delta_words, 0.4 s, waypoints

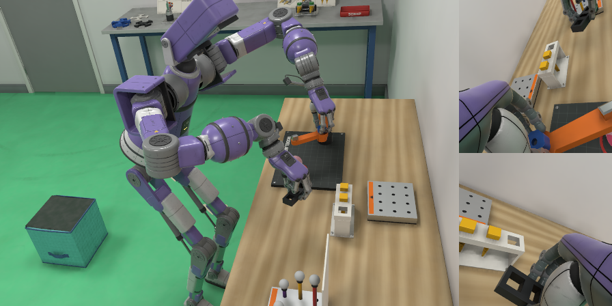R 101 828 1013, 0 100 0, 75 0 -66, 26, tips 15 25 124, 25 66 125, 7 67 125, -10 43 56. L 225 804 1320, 3 100 4, -39 -2 92, 21, tips 17 -28 124, 25 -63 125, 4 -65 125, -10 -41 57. Base. Camera 970, -6 55 83, 99 12 0

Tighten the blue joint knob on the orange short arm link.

R right 0 close 15t504526492i498486495m499488495r500500500 L right 3 down 1 away 1 tipaway 1 cw 39 tipleft 1 close 16t502464483i496518493m501518491r500499499 B500500500
